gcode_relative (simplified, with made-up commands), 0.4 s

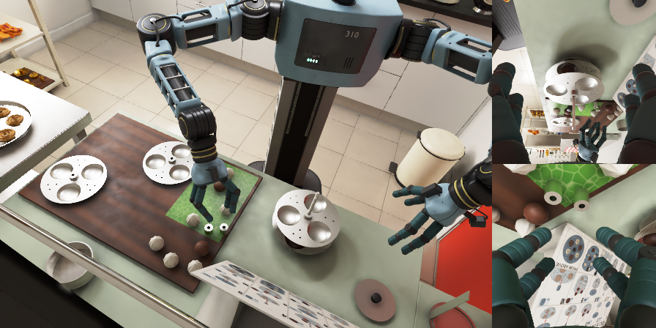R 558 -246 106, 48 32 -81, -54 84 1, 43, tips 18 -30 131, 19 30 131, -19 30 131, -19 -30 131. L 566 171 190, -10 -37 -93, 97 -26 0, 112, tips 19 66 131, 19 -66 131, -19 -66 131, -19 66 131. Base. Camera 973 -187 776, -65 -1 -76, -12 99 9

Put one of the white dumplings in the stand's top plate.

T1 G91 G1 X45.8 Y-99.2 Z-15.5 A-1.9 B3.3 C-1.9 S44.0
T2 G91 G1 X0.1 Y-0.3 Z0.0
